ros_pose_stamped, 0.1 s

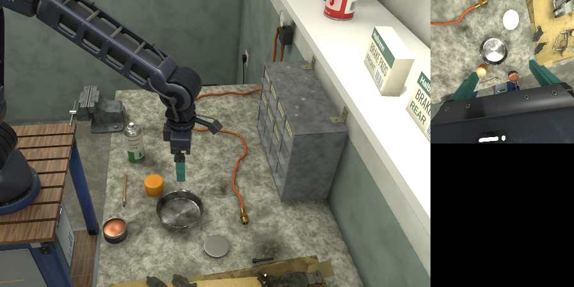R 712 -294 298, -1 0 -100, -15 -99 0, 110. Camera 680 -1052 1028, 11 74 -66, 99 -13 3
pose: {position: {x: 0.7121, y: -0.2939, z: 0.2975}, orientation: {x: -0.997, y: 0.073, z: 0.003, w: 0.002}}
gripper: {position: 0.1100}

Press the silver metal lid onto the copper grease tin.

pose: {position: {x: 0.7477, y: -0.3246, z: 0.2483}, orientation: {x: -0.996, y: 0.086, z: -0.001, w: 0.001}}
